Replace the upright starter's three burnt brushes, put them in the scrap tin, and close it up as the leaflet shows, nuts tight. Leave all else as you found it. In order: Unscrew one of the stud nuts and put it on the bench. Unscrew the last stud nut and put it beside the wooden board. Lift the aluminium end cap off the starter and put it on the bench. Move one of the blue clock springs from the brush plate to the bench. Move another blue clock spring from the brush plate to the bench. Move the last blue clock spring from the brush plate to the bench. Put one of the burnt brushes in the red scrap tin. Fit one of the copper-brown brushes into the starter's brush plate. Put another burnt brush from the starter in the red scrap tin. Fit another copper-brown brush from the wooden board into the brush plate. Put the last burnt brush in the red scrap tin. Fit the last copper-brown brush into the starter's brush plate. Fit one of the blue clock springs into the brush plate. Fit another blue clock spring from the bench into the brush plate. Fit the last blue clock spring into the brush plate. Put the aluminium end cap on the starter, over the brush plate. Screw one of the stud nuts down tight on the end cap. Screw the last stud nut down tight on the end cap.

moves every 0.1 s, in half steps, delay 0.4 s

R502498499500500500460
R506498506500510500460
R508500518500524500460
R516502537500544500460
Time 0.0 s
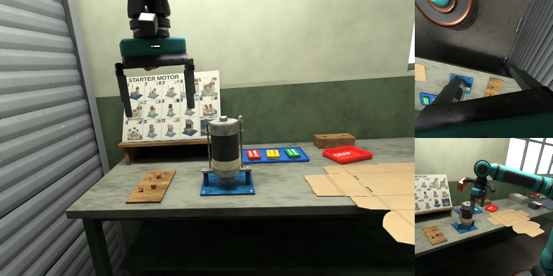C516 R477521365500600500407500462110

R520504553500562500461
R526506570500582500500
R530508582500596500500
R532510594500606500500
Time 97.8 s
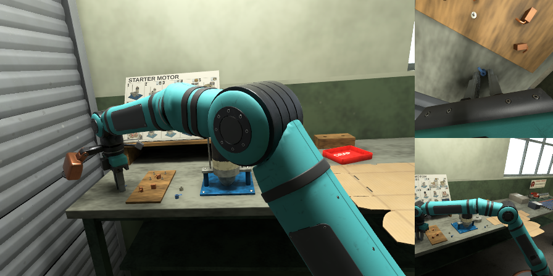C516 R420597438500600500558500419018

R502468499
R504454500500502500500
R516440500500510500500
R534430499500522500496
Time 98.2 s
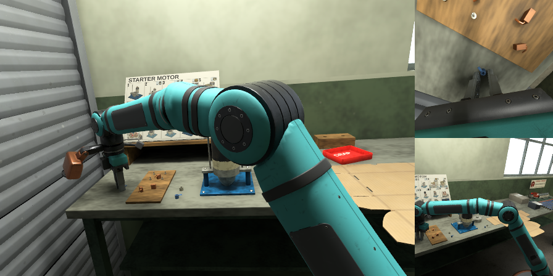C516 R420596438500600500558500419018

R557420500500538500500
R575414499500550500500
R594408500500564500500
R607406500500574500500
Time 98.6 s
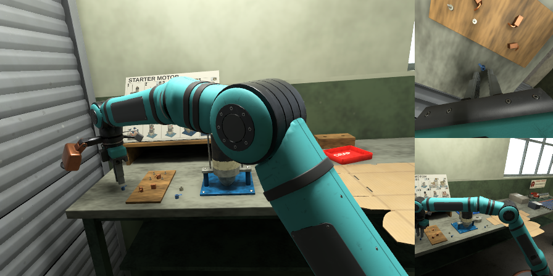C516 R422587438500600500554500416014

R618404498500584500500
R625404499500590500500
R630406499500594500500
R635410500500598500500
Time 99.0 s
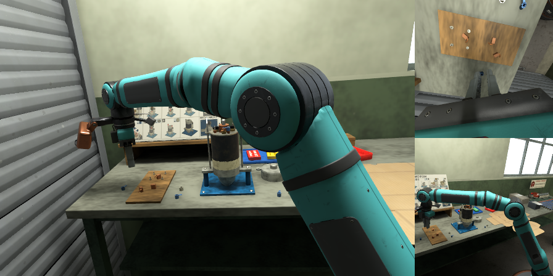C516 R435574438500600500526500404014

R637414499500600500500
R637416499500602500500
R635420500499598498500
R635428500499596498500
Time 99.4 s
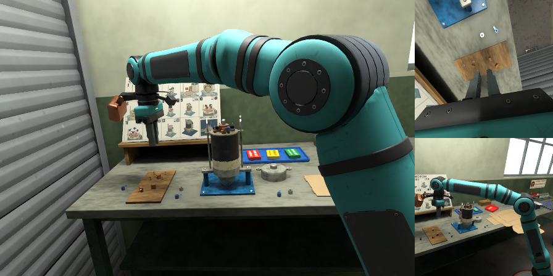C516 R459556438499600500464500407014

R629438501501590497500
R621446499501584497500
R607458500501574497500
R594472500499562498500
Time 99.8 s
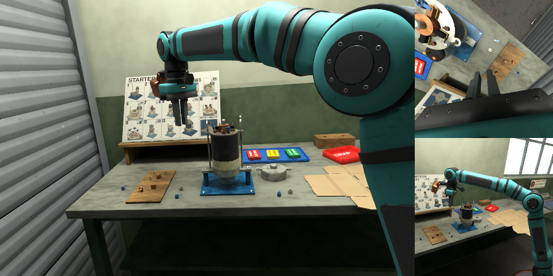C516 R483542439499600499417499445014

R575492499500550500500
R556508498500536500500
R533526498502522499500
R515536498
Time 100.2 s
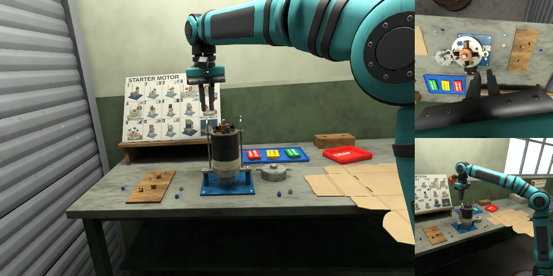C516 R503534439499600500400499490014

R504536500
R501528502
R501514502
hold
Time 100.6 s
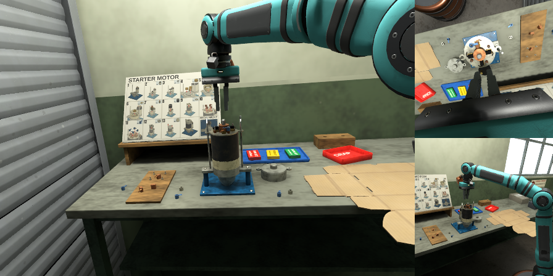C516 R511537439499600500400499508014

R502500499
hold
hold
R502504499
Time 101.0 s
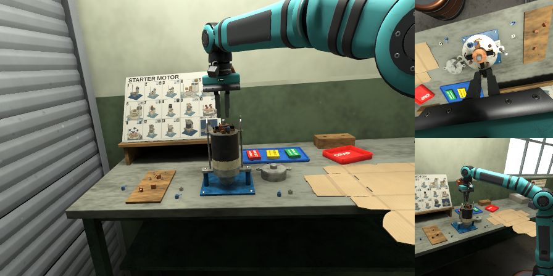C516 R511541439500600500400500507014

R502512499
R502520499
R502524499
R501520497
R501514497
hold
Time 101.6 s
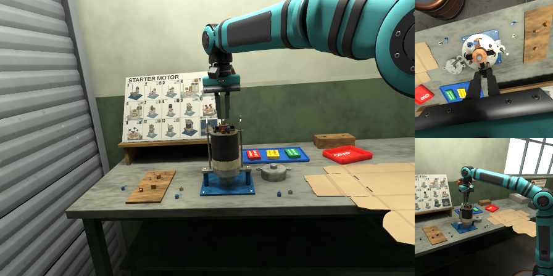C516 R511543440500600500400500507014

hold
hold
R500498500500500500486
hold
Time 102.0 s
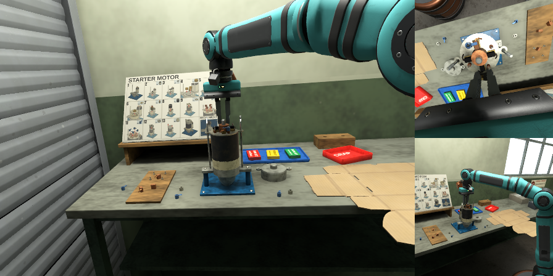C516 R511547440500600500400500507014

hold
hold
R501498497
hold
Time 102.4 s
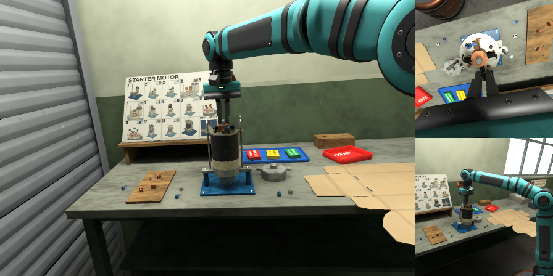C516 R511547440500600500400500507008

hold
R501490497
R502480499
R502466499
R502458499
R501448497
R503444498500498500500
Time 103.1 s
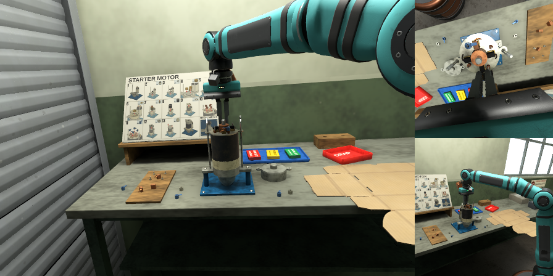C516 R511546440500600500400500507008

R518452504500492500500
R540466510500484500500
R565486519500472500500
R586500523500464500500
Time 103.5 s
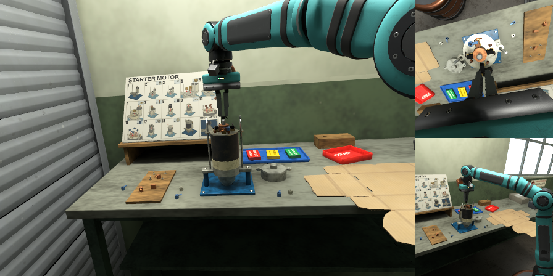C516 R511539440500600500400500507008

R606518530500454500500
R622530535500446500500
R633542538500438500500
R639548539502434499500
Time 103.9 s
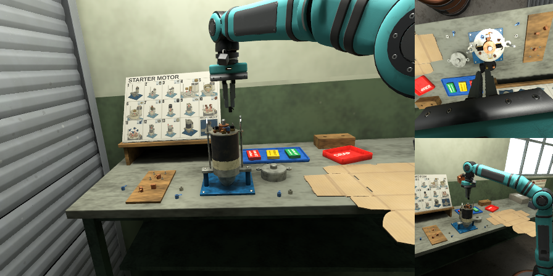C516 R518534442500600500400500495008

R640556541502430499500
R640558541502426499500
R640562541499422498500
R639564539501422497500
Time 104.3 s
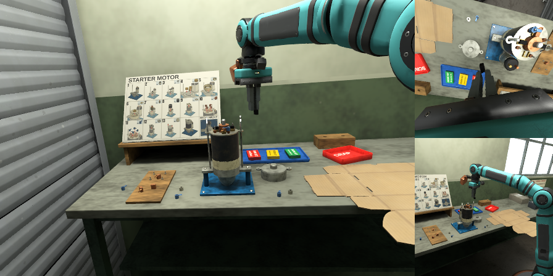C516 R540540449499600499407499462008

R638568538502422499500
R636568539502424499500
R634570540500426500500
R632572539499428498500
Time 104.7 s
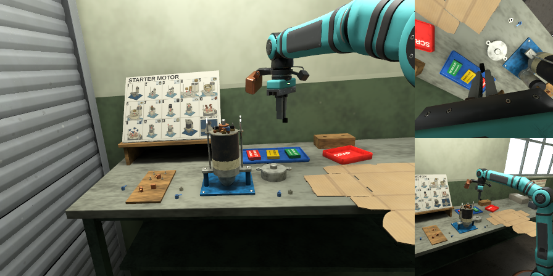C516 R567552458499600499438499421008

R628572536500432500500
R622570535502438499500
R613566531502446499500
R601564529501454497500
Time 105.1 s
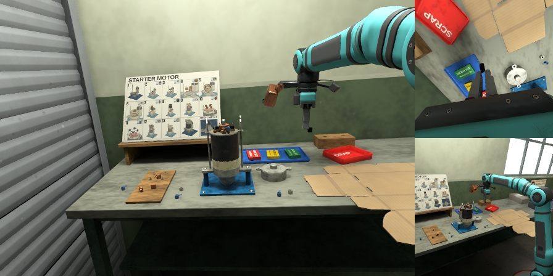C516 R592565465499600500480499402008

R581556521501464497500
R560546517499472498500
R534532508500484500500
R514522504
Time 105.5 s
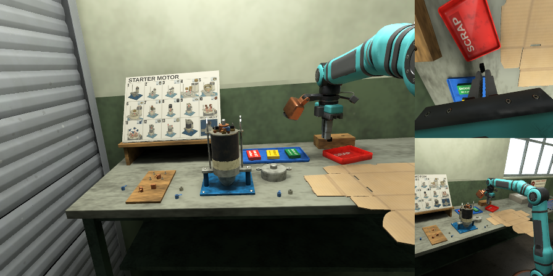C516 R612578471499600500515500401008

R502510499
R498502497
hold
hold
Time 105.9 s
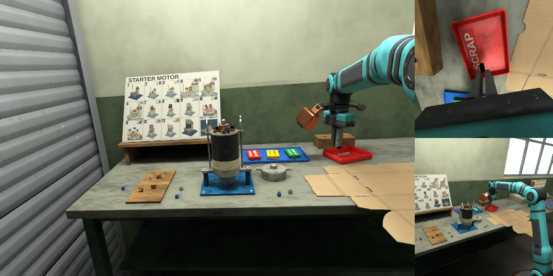C516 R620585474499600499528500404008

hold
hold
R498496497
R496496497
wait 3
R500506496
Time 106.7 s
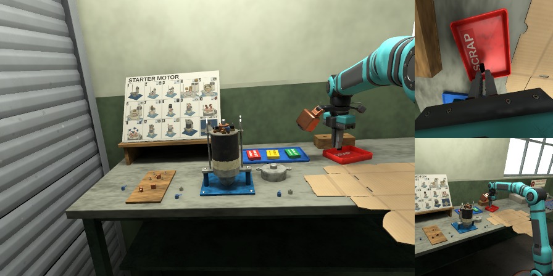C516 R620586474499600500528500404008

R500514496
R500524496
R499526498
R499524498
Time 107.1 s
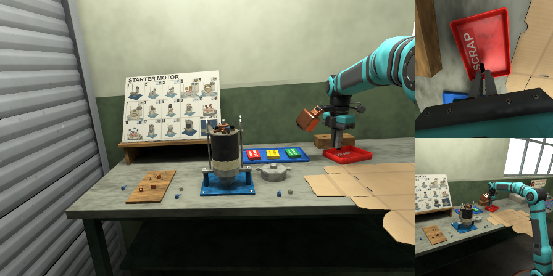C516 R620587474499600500528500404008

R499520498
R499512498
R499508498
hold
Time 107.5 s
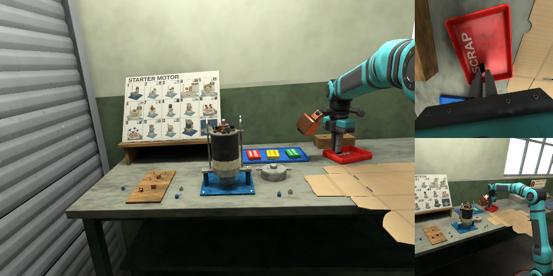C516 R620591474500600500527500404008

hold
R499498498500500500510
hold
hold
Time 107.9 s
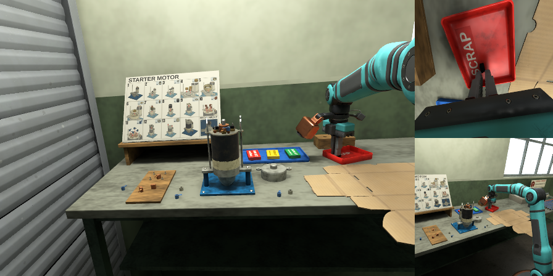C516 R620594474500600500528500404008

R500494496
R500492496
R501488497
R499480498
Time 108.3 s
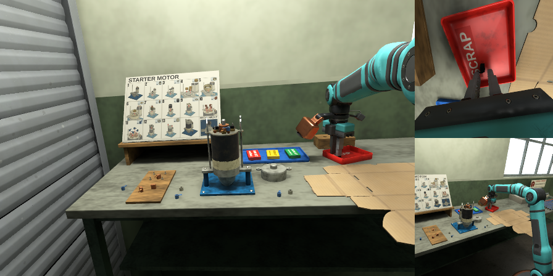C516 R620594474499600500528500404018

R499468498
R494456497
R478444494
R453436490502502499500
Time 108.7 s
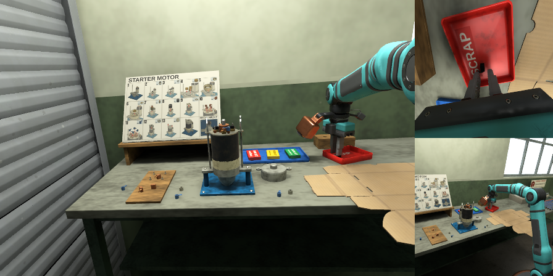C516 R620593474499600500528500404018

R422432484502504499500
R399430479500506500500
R379432476500506500500
R366432474500506500500
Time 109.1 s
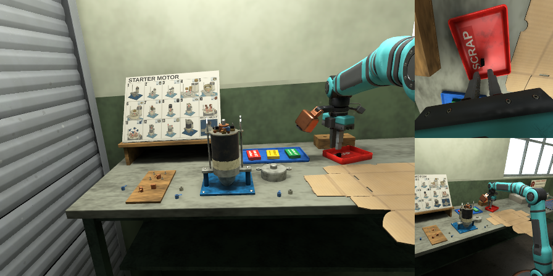C516 R617584473500600500527500404018

R356436472500508500500
R353438470500508500500
R350444469500510500500
R348448470501510502500
